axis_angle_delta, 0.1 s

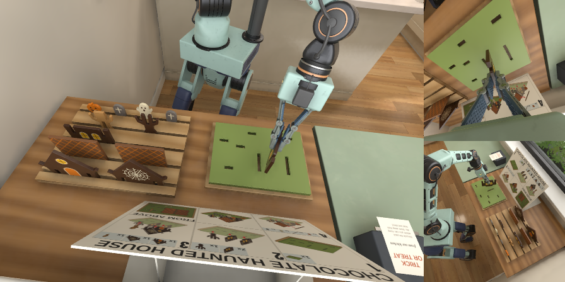R 396 377 102, 31 1 -95, -7 100 -1, 7. Camera 772 340 545, -54 -21 -81, -45 89 7

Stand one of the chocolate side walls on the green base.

position: -1.4 3.6 -0.7; rotation: 0.04 0.04 1.00 9.0; gripper: 0.0
